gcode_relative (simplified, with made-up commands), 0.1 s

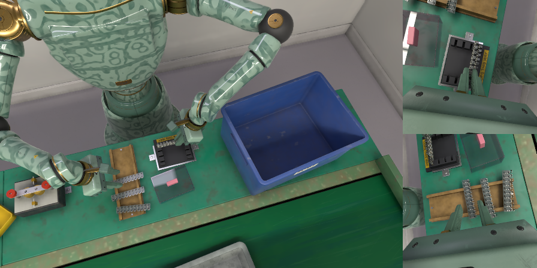R 515 -83 53, -2 50 -87, 100 3 0, 35. L 434 142 48, 0 -44 -90, -100 0 1, 7. Base. Camera 831 98 930, -41 13 -90, 27 96 2

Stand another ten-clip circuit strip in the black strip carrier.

T1 G91 G1 X-0.4 Y1.4 Z-3.8
T2 G91 G1 X2.6 Y-1.1 Z-4.3 A-0.2 B-0.2 C0.0 S0.0
